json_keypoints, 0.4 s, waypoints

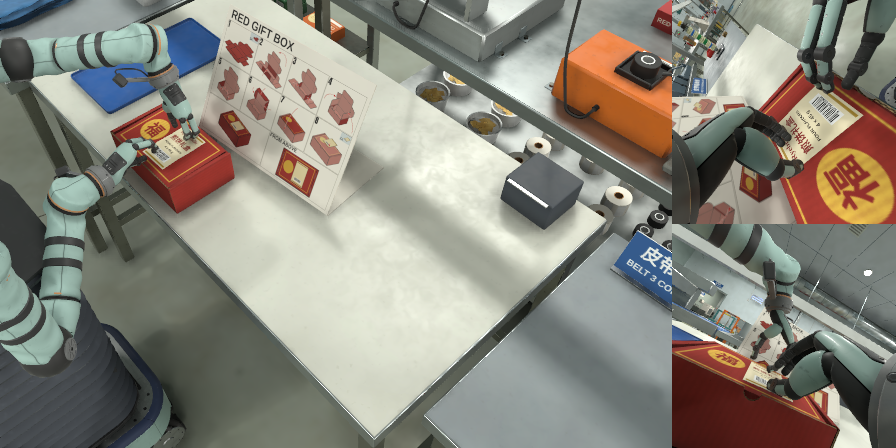R 429 -22 906, 73 27 -63, 68 -16 72, 16, tips 13 25 105, 18 54 105, 3 53 105. L 529 -4 896, 2 20 -98, -7 98 20, 30, tips 13 -18 104, 18 -60 105, 4 -61 105. Base. Camera 72 -1008 1870, 42 46 -78, 73 -68 -1
{"right": {"points": [341.8, -54.7, 981.5, 417.1, -19.1, 893.2, 441.6, -24.8, 919.3], "thumb": [12.8, 24.8, 104.6], "index": [17.8, 53.9, 105.3], "middle": [2.9, 53.4, 105.3]}, "left": {"points": [526.3, -27.9, 1013.9, 527.1, 20.8, 901.4, 530.6, -28.0, 891.4], "thumb": [12.7, -18.1, 104.2], "index": [17.6, -60.1, 105.3], "middle": [3.7, -61.2, 105.3]}, "base": [0.0, 0.0, 0.000]}

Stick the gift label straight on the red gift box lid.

{"right": {"points": [329.9, -65.1, 995.3, 405.3, -29.7, 907.0, 429.9, -35.5, 933.1], "thumb": [12.6, 24.5, 104.6], "index": [17.9, 54.7, 105.9], "middle": [2.9, 53.5, 105.2]}, "left": {"points": [522.4, -27.1, 1020.5, 523.5, 23.6, 908.6, 526.9, -28.5, 897.7], "thumb": [12.5, -18.4, 104.3], "index": [17.0, -68.0, 106.3], "middle": [3.8, -61.1, 105.2]}, "base": [0.1, 0.4, 0.000]}
